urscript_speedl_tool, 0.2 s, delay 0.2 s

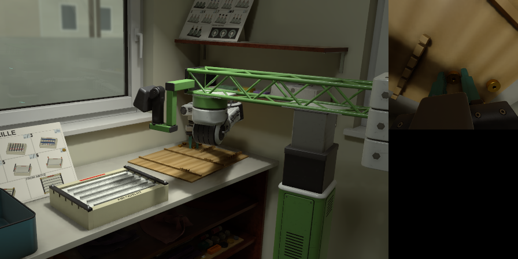R 18 655 2196, 0 100 0, -99 0 -13, 31. Base. Camera 678, 1 25 97, 100 -3 0

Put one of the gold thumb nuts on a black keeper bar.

speedl(in_tool([-0.001, 0.001, -0.003, 0.00, 0.00, 0.00]), a=5)
rq_move(255)
set_base([0.000, 0.000, 0.00])
